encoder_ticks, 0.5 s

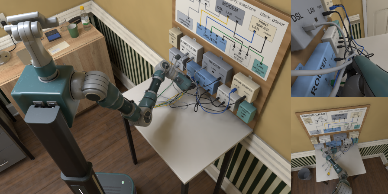R joints 10 24 16 85 -36 -92 146, 435 -600 115, 44 -65 -62, -86 -50 -8, 2, tips 16 35 123, 16 59 124, 7 44 67, -10 40 59, -21 40 53. Torso joints 866. Base. Camera -627 -485 1248, 64 11 -76, 8 -99 -8
2162,2325,2227,3010,1634,1007,3710,2,16,35,123,16,59,124,7,44,67,-10,40,59,-21,40,53,866,0,0,2048

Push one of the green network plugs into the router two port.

2170,2327,2226,3001,1633,1008,3709,0,18,55,117,19,41,117,7,45,63,-11,43,56,-21,41,52,866,0,0,2048
